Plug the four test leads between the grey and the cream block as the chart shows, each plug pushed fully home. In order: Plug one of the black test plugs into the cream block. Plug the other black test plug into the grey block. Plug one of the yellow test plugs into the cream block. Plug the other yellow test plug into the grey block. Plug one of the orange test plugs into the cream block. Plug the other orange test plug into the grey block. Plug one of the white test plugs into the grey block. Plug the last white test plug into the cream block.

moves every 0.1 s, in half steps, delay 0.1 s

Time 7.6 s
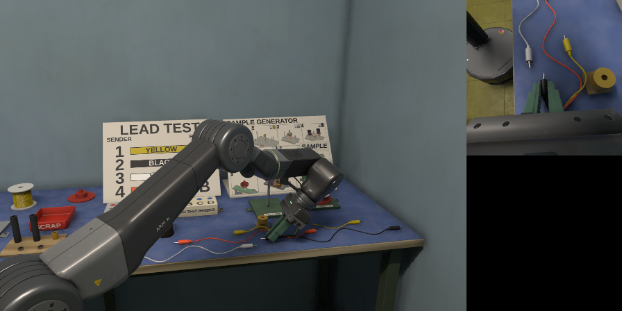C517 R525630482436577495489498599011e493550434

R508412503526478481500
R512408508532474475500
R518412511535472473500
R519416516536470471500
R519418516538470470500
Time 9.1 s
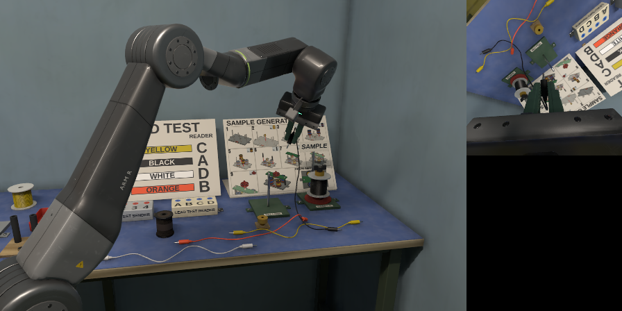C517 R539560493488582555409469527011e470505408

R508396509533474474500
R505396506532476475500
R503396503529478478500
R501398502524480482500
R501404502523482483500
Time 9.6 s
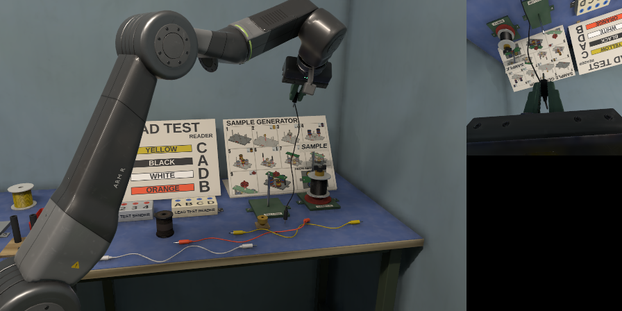C517 R541532496490565575401487497011e468501401

R500412500521484485500
R499428498516488488500
R499450498512492492500
R497474500
hold
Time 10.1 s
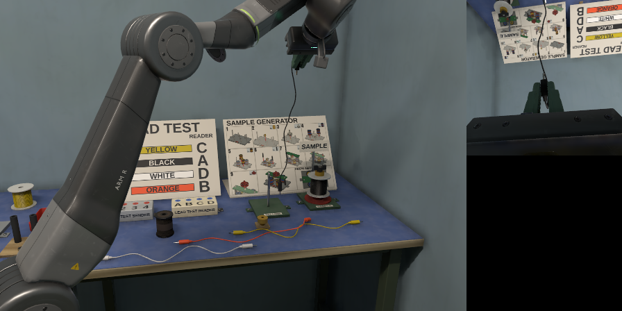C517 R542513496487555583401500485011e470502399

hold
hold
hold
hold
hold
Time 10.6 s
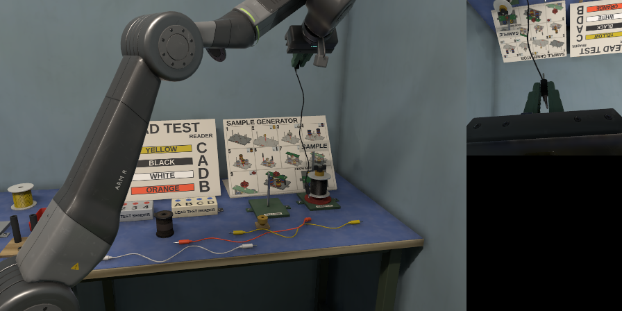C517 R541513496487555583401500485011e470502399

hold
hold
hold
hold
hold
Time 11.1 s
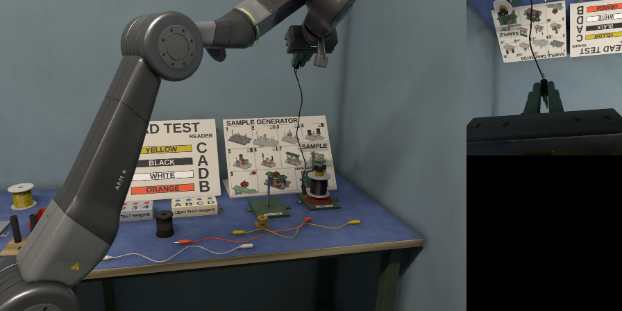C517 R541513496487555583401500485011e470502399

hold
hold
hold
hold
hold
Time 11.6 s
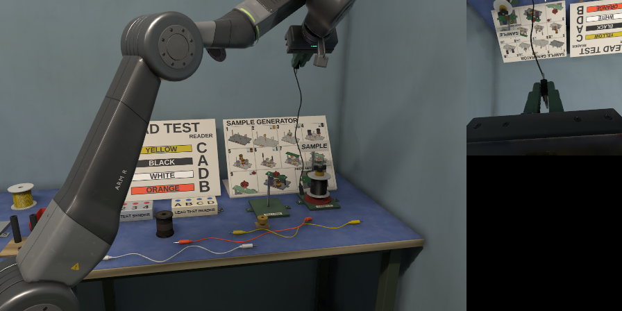C517 R541513496487555583401500485011e470502399

hold
hold
hold
hold
hold
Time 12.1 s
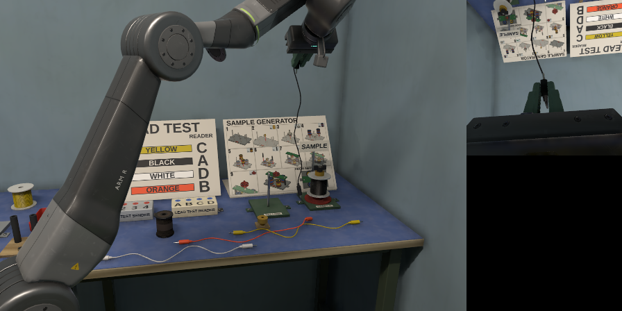C517 R541513496487555583401500485011e470502399

hold
hold
hold
hold
hold
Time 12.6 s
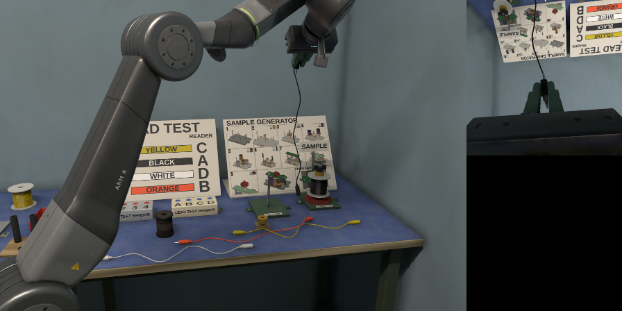C517 R541513496487555583401500485011e470502399

hold
hold
hold
R487498498
R473498497500498500500
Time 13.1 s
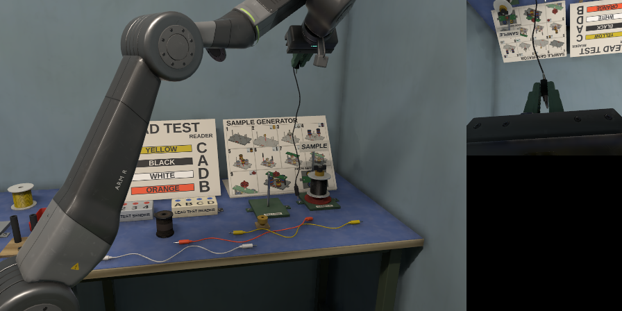C517 R541513496487555583401500485011e470502399

R461496494499498498500
R454496492497500500500
R451498492497500500500
R449500493497500500500
R438500493496500498500
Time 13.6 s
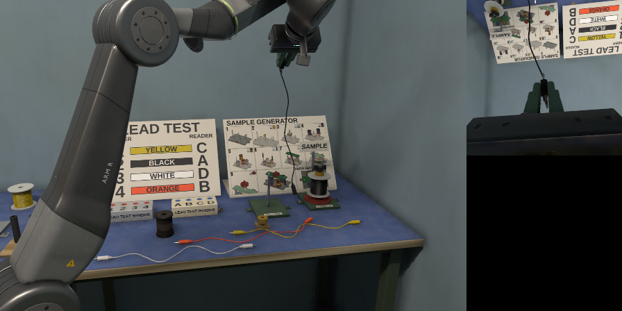C517 R530512495487556582401500484011e462496395

R427498492496500498500
R414496489494500500500
R407498487494500500500
R405498487494500500500
R405498487494500500500
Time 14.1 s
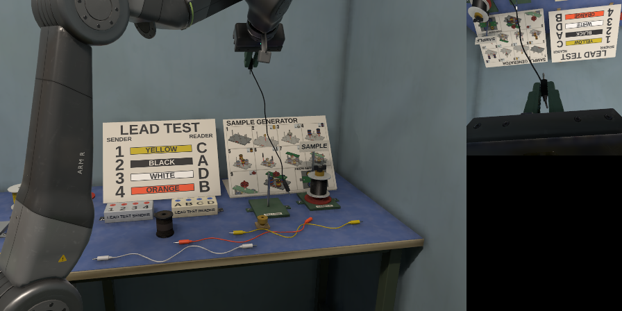C517 R508513492488559579401500485011e446488386

R405498487494500500500
R405498487494500500500
R405498487496498498500
R405498487496498498500
R405498487
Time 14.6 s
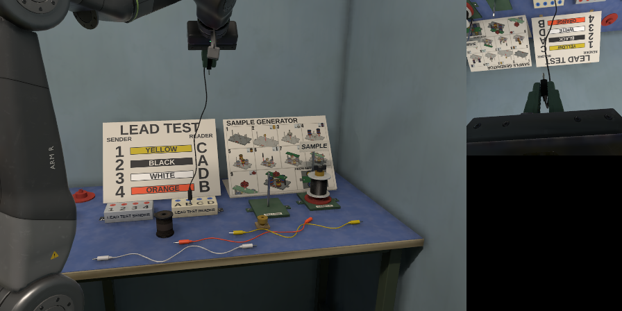C517 R481512489488563577401500484011e430484373

R405498487497500500500
R405498487497500500500
R405500487
R406500489498500501500
R406498489
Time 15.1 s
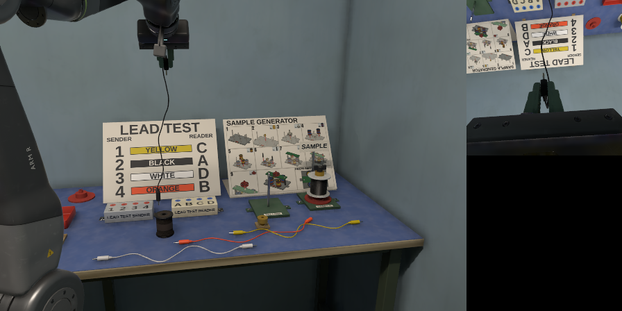C517 R455512486489565575401500485011e422483359

R406500489498498501500
R406500489
R406500489
R406502489500500500500
R410510490
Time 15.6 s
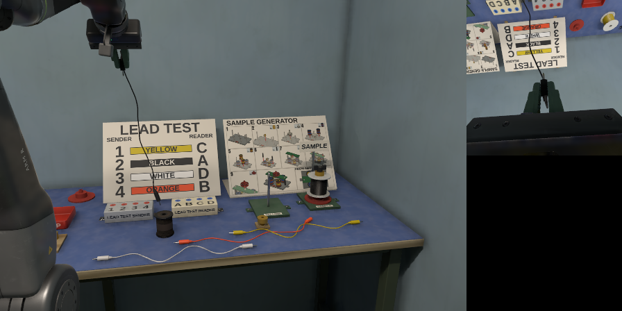C517 R428513483489566574401500485011e423484349

R415520494
R429534498
R443542501
R456546504
R466548506
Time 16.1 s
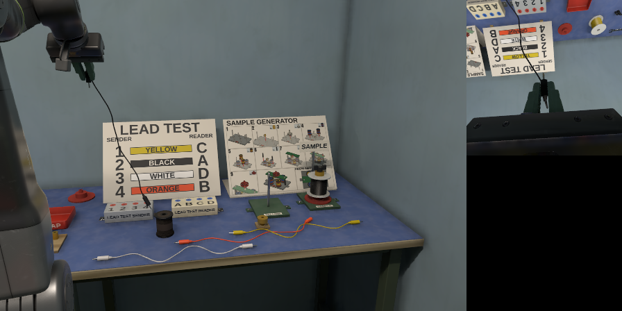C517 R408521483489566575401500485011e427484348

R474556512
R484566519
R505574527
R524576534
R540578540
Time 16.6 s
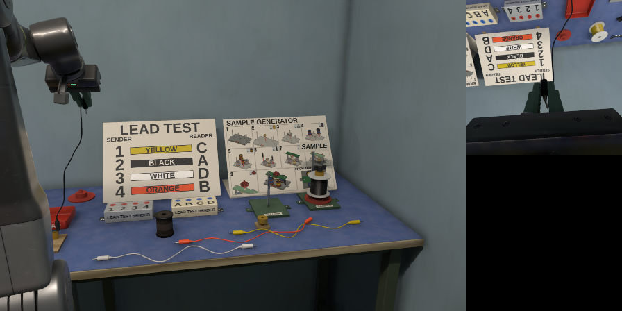C517 R404539488488566574401500484011e426483354

R551578543
R556578547
R560580548
R566580549
R569580549
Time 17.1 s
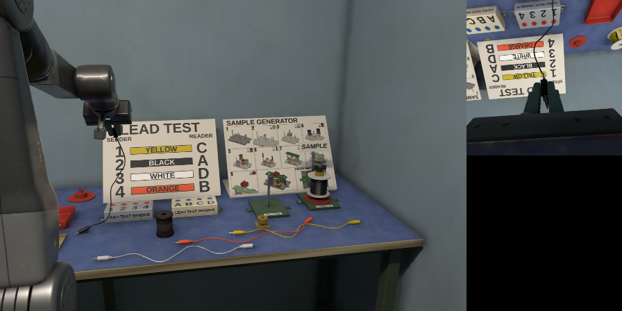C517 R417559500488566574401500484011e421484371

R570580548
R570580548
R569582546
R565584545
R555582542
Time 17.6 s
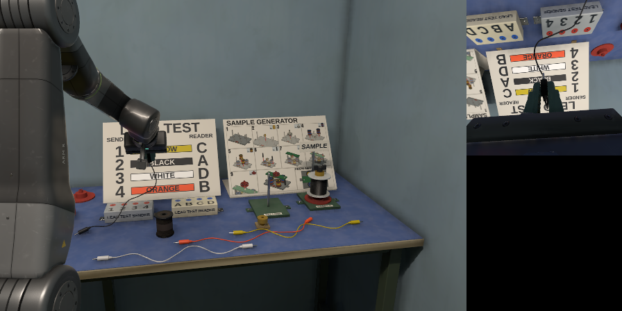C517 R438585515488566574401500485011e425489396

R545578540
R537570537
R532562531
R527554522
R526548515
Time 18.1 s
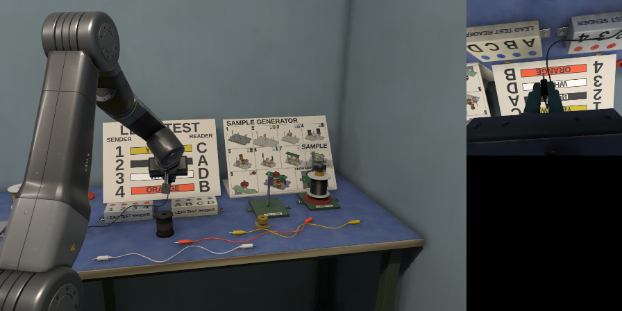C517 R448604526488566574401500485011e433499418

R519540516
R511532519
R503522519
R499514514
R498504507
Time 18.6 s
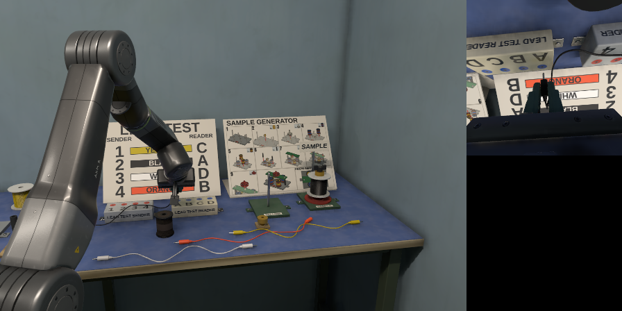C517 R453615532488566574401500485011e437506427

R498500501
hold
hold
hold
hold
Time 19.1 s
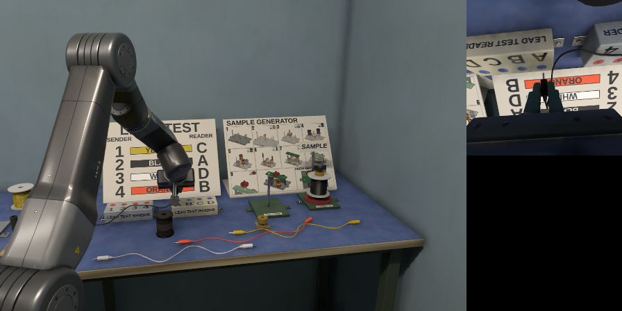C517 R452616533488566574401500485011e437507429

R502498496
R503498495
hold
R500496497
hold
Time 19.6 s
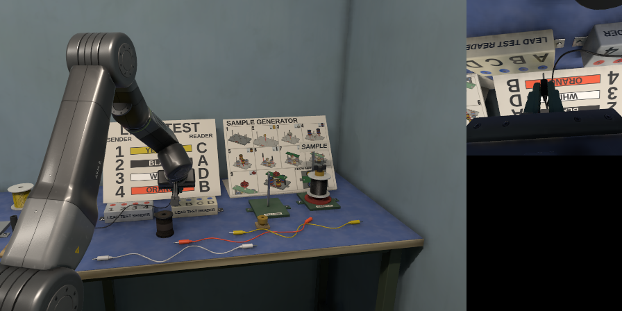C517 R453616532488566574401500485011e437507428

hold
hold
R500506500
R500514500
R500516500
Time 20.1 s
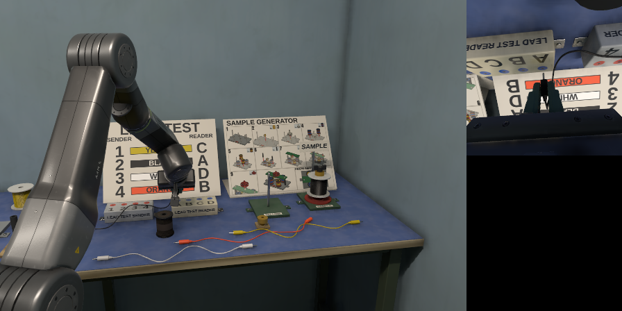C517 R453617532488566574401500485011e437508429

R502514499
R500516497
R500518497499500498500
R500524497497500500500
R500524497
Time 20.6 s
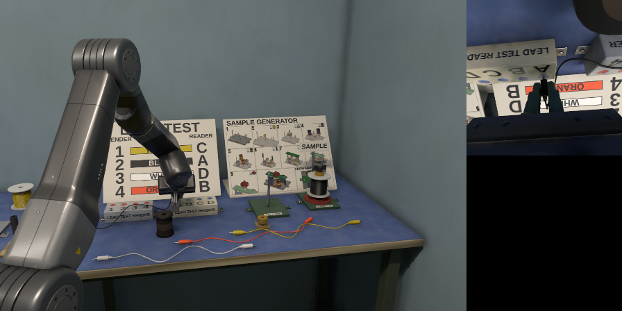C517 R453621533489566575401500485011e438510431

R500522497
hold
R500504497
R500496497500500500500
R499494496
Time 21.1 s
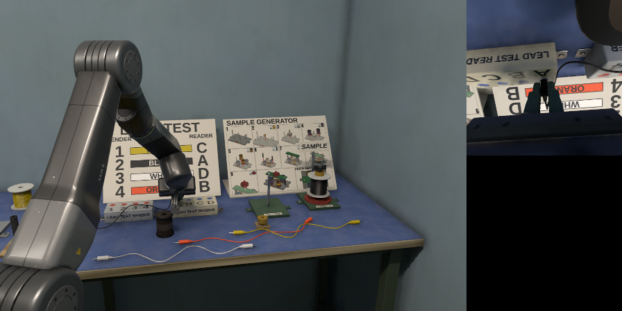C517 R453622533488565575401500485011e439511432

hold
hold
R500494497500500500512
hold
hold
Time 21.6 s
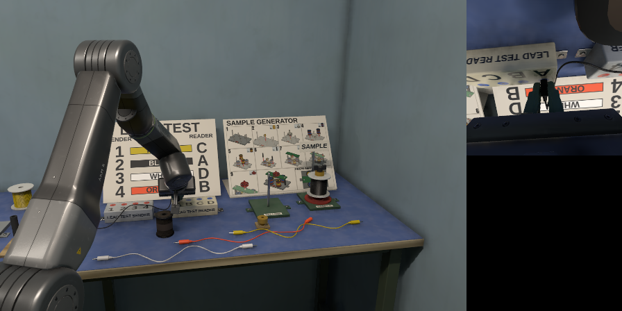C517 R453622533489566575401500485011e439511432

hold
hold
hold
R502490487
R504476470
R498460452497502503500
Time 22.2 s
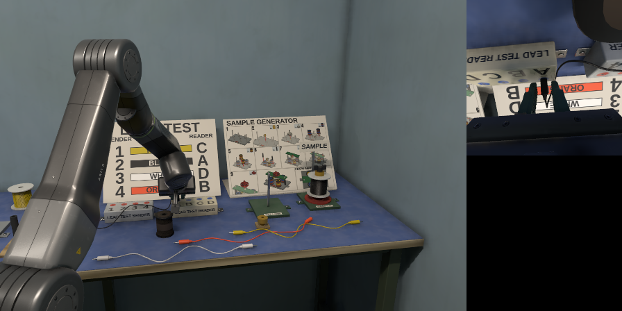C517 R453621532489565575401500485023e439510431

R488446437487508506500
R473452438479514510500
R459472459475518511500
R452488475472520511500
R446490480471522512500
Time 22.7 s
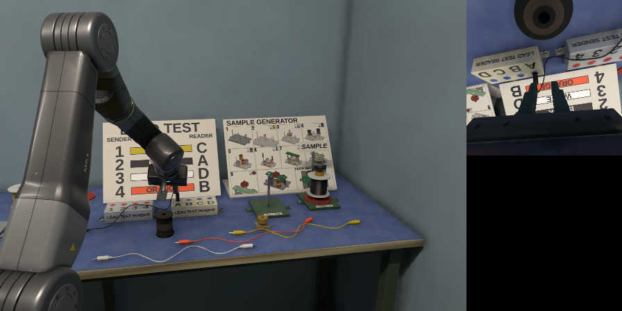C517 R448610518490574566400492494023e431499418

R435488477465528514500
R426490472459532517500
R421496470458534518500
R420502469456534519500
R419508467456532519500
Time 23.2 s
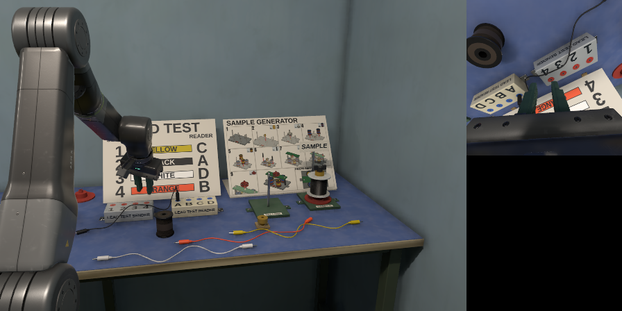C517 R429608512493592539405481526023e421498416

R419514467456532519500
R419520467456532519500
R419526467457532521500
R417530465457532521500
R419532467457530521500
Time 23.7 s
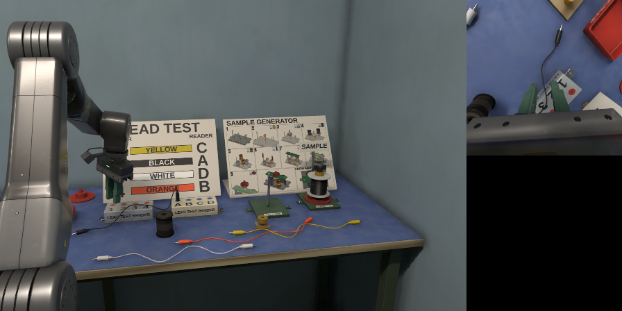C517 R407613503482598502422485561023e413504424

R424530470462528520500
R435526474468524517500
R452518481475518514500
R468510488484512509500
R486504493493506504500
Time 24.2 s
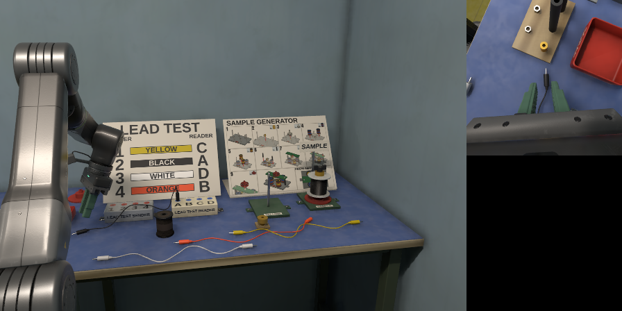C517 R388621496465591476441498581023e408512434

hold
hold
R499512498498500504500
R499528498497500508500
R500540500495500510500
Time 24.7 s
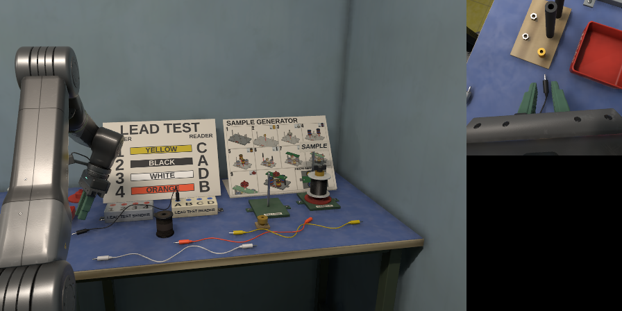C517 R386622495462589474443500582023e408514436

R500542500495500510500
R500536497497500508500
R500528497497500505500
R500516497497500503500
hold
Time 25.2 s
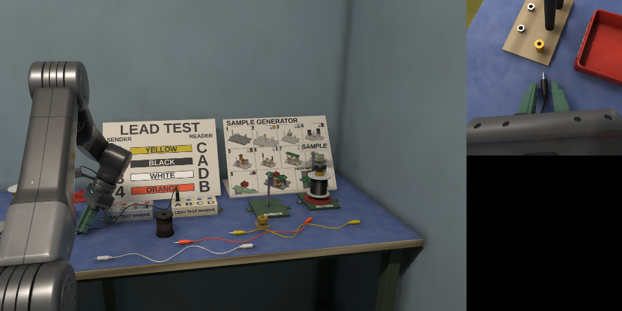C517 R386633496455584470443500582023e409521443

hold
R500498497501500502477
hold
hold
hold
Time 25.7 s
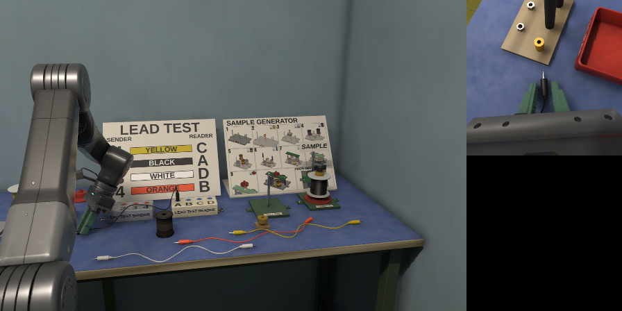C517 R386634496454584469443499582023e410522444

hold
hold
hold
hold
R502476499506496498500
R503454500515492495500
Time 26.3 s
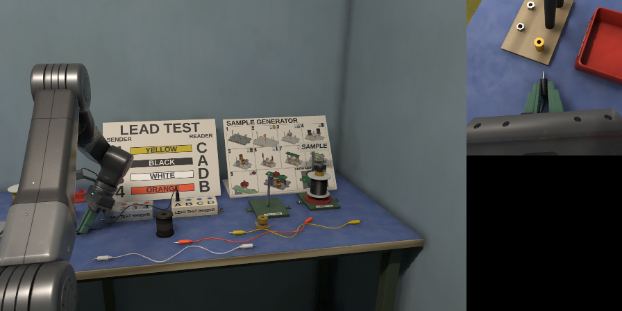C517 R386633496455584470443499582011e410522444

R508438503526484491500
R516434510535476488500
R524452516541472486500
R531476521545472485500
R532488522546472486500
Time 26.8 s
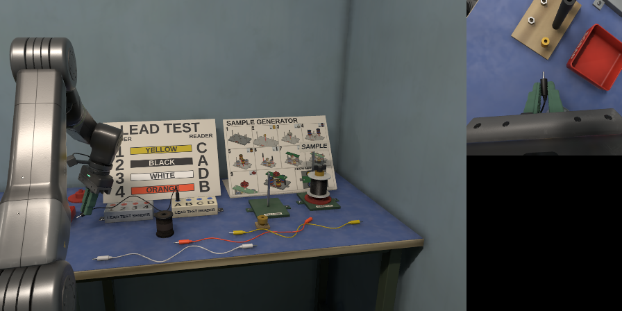C517 R389620498466593486429484569011e409509431

R532488522548470485500
R532488522548470485500
R531488524548470485500
R531488524547470484500
R531486524545472485500
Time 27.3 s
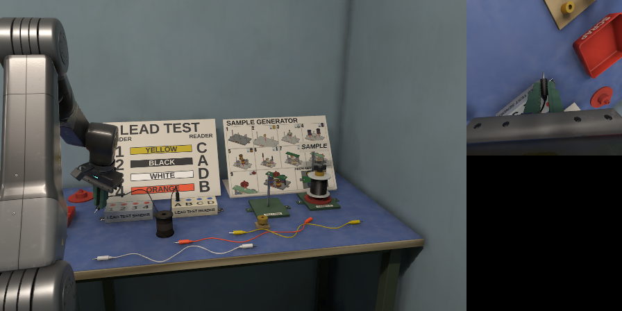C517 R399616506479594525409471531011e410501421

R531484524546472486500
R530486522546470486500
R527486519544472486500
R523486517539476487500
R520488514533478490500
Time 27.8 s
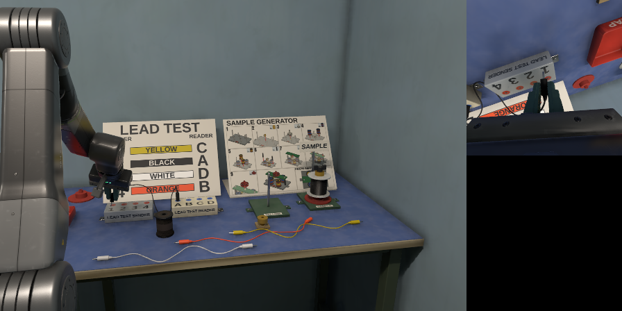C517 R407613512479579557402479493011e414498415

R518490511529480491500
R516490510526482493500
R513490510525484492500
R508498522525482492500
R502508536526482493500
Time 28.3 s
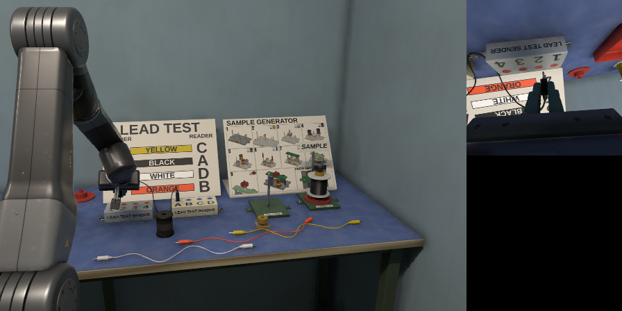C517 R411611516475564573404492473011e421498416

R498514541522486495500
R493516538513492497500
R491516526
R496508511503498500500
R499500498
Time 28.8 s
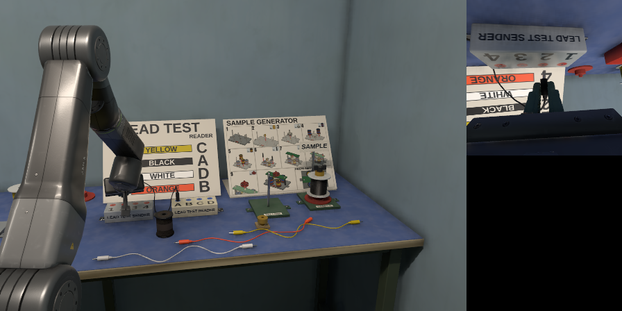C517 R410615526471555578406500465011e426504426

hold
hold
hold
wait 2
R500506500
R500514500500500497500
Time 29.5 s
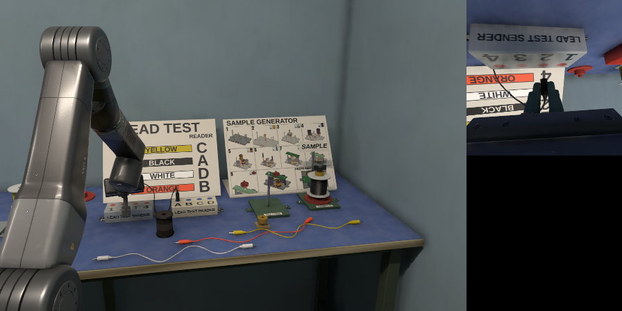C517 R410615526470555578407500464011e427505426

R500516500
R500514497
R500514497498500501500
R500520497497500500500
R500524497
